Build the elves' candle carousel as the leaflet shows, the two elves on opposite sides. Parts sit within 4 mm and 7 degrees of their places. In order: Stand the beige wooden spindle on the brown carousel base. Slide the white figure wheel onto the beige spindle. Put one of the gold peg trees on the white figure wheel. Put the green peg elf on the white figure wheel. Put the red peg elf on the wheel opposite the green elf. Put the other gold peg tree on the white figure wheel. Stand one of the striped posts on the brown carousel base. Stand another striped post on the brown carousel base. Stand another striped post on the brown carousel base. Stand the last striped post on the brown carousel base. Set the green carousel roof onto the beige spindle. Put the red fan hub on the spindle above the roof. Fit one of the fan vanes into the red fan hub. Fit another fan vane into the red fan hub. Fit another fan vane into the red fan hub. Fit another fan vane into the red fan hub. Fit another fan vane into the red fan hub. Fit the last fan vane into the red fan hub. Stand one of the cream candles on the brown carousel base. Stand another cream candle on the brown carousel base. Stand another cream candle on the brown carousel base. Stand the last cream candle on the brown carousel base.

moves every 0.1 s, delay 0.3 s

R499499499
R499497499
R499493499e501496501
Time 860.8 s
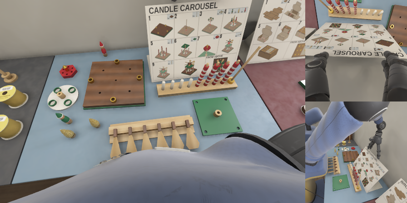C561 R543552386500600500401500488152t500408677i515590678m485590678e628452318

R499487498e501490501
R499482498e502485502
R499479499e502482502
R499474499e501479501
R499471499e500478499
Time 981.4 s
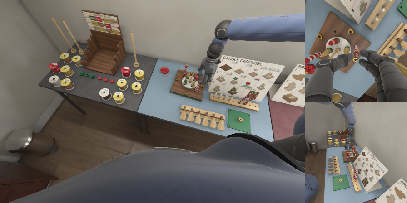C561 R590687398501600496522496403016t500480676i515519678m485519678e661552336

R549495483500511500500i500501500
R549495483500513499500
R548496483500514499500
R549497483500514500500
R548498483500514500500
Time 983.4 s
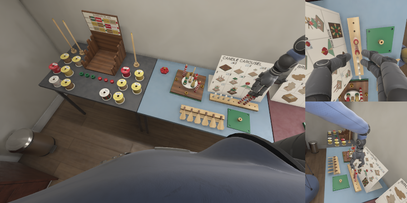C561 R673686371499600497455496411027t500474676i515524678m485524678e691552278

R499522499501501500500t500504500i500496500m500496500
R499519498t500502500i500498500m500498500
R499513499t500505499i500496499m500496499e498501511
R499506499t500501500i500499500m500499500
R499500499t500503499i500497499m500497499
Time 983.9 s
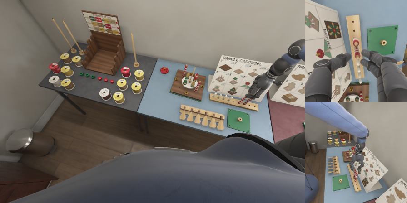C561 R672694371499600497454496411026t500475676i515523678m485523678e690554281

Rt500501501i500499501m500499501
R499498499t500502500i500499500m500499500
Rt500501501i500498501m500498501
Rt500504500i500495500m500495500
Rt500504500
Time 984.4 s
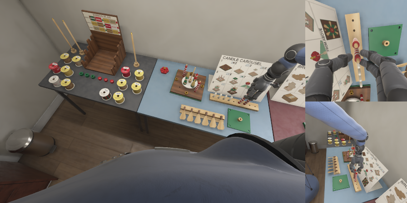C561 R672698371498600497454497411019t500479676i515520678m485520678e690553283

Rt500505500i500494500m500494500
Rt500505500i500495500m500495500
Rt500502500i500495500m500495500
Ri500498499m500498499
Rt500504498i500496498m500497498
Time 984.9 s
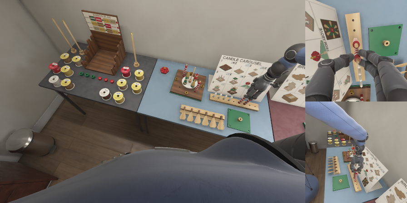C561 R672698371498600497454497411008t500484677i515515678m485514678e690553283

Rt500508496i500495497m500496497
R499498499m500495498
R499493499t500508497i500494498
R499488499
R499487498i500493498
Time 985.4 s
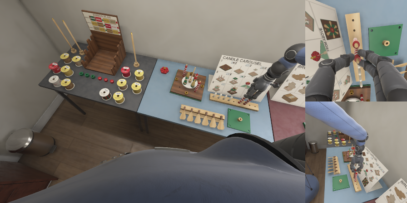C561 R672698371498600497454497411005t500485676i515513678m485512677e690553283

R499488498
R499492499
hold
hold
R499498499
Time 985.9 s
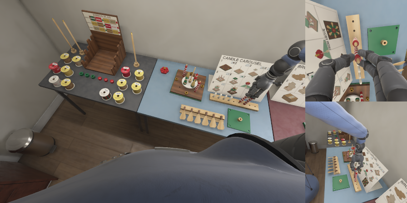C561 R672694371499600497454497411004t500486676i515513678m485512678e691553281

R498497500
R493495505500499500500
R485493512
R473493521500498500500
R464493526499496500500
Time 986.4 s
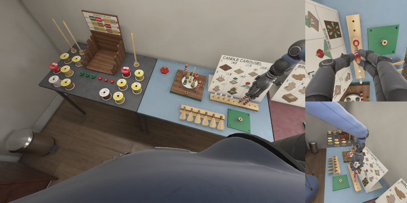C561 R672693372498600497454497411004t500486676i515513678m485512678e690553281

R459493527499495500500
R456492526500495500500e485497539
R455490523500495500500
R455488522500494500500
R455489520499494500500
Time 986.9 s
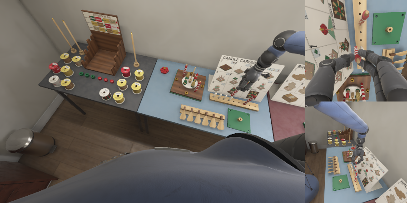C561 R655690384498600496460496408004t500486676i515513678m485512678e686553294

R454489522499493500500
R454490523500493500500e479498537
R455491523500494500500e477497537
R456491526500494500500e474498539
R457495528499494500500
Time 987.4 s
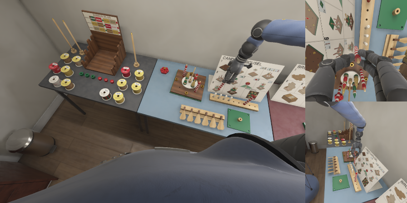C561 R631685397499600495471495404004t500486676i515513678m485512678e677552313

R461501530500494500500
R465504534500495500500
R471510537500495500500
R477515536500496500500
R485516527501497500500e472511527
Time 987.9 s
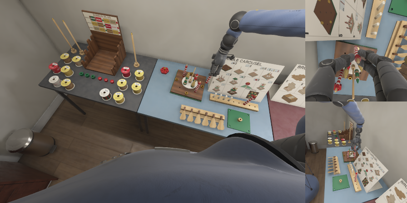C561 R610684413500600494482494402004t500486676i515513678m485512678e663551334

R492514517e481508517
R498508506
R500500501501500500500
hold
hold
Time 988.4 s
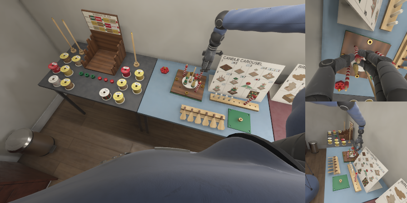C561 R601692428500600493488494401004t500486676i515513678m485512678e648555349

R499501499
R499503500
R500503500
R500502499
hold
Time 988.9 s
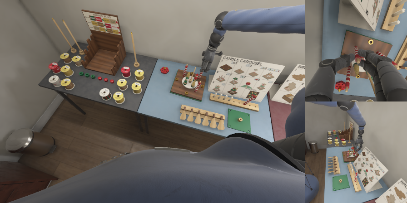C561 R601693429500600494488494401004t500486676i515513678m485512678e647555350

R499499499
R499498499i500492497
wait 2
R499501499
R499504499
R499505499
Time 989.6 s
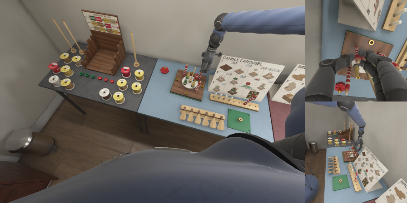C561 R601694429500600494488494401004t500486676i515513678m485512678e647556350

R499504499t500505498i500494497m500497499
Rt500502499i500498499m500499500
R499499498t500499500i500501500m500501500
Rt500498500i500502500m500502500
Rt500497500i500503500m500504500
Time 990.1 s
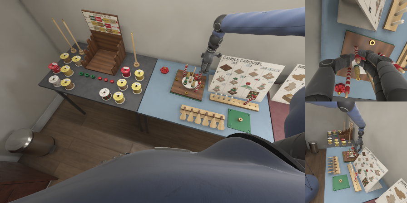C561 R601697429500600494488494401004t500486676i515513678m485512678e646558350

Rt500496500i500504500m500504500
Rm500504500
Ri500503500m500503500
Ri500501500
hold
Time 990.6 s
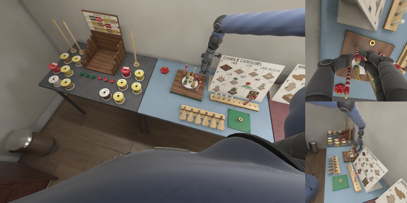C561 R601697429500600494488494401011t500482676i515517678m485515678e646558350

Rm500501500
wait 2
R499489499
R499480499
R499474499
R500472497
R506470494500501500500
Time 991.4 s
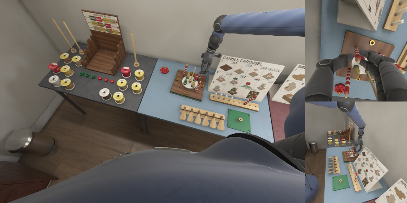C561 R601697429500600494488494401016t500480676i515519678m485519678e647557350

R514471488500503500500t500495500i500504500m500504500
R526477479500504500500t500494500i500505500m500506500
R537482471500505500500m500505500
R542487468500507500500e532494466
R542492467500508500500e529494466
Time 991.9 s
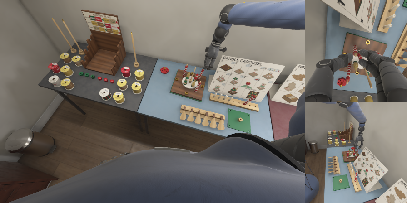C561 R604682426500600495486495401017t500480676i515519678m485519678e653550345

R543495467500508500500e529499463
R542497468500509500500
R543499466499509500500
R543499467500509500500
R542501467500509499500
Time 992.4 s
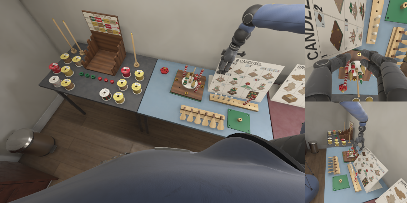C561 R623677412500600496475496403027t500474676i515524678m485524678e670548324

R542502466500509499500
R543502466500509500500
R542503467500509500500
R542504468500509500500
R542505468500508500500
